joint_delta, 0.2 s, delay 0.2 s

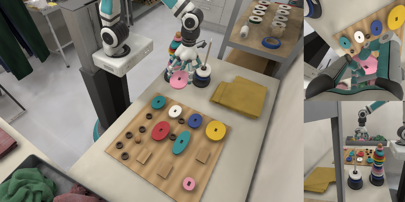R joints -6 1 123 -4 56 88, 462 28 266, 1 -6 -100, 18 -98 6, 107, tips 0 28 100, 26 -8 108, 48 62 146, -47 63 147, -26 -8 108. Torso joints 690. Base. Camera 719 -626 842, -37 54 -76, 83 56 0

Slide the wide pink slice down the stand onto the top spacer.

R377497444508568582485t500500499i499500501m488498501r512498501l501501500 B500500500
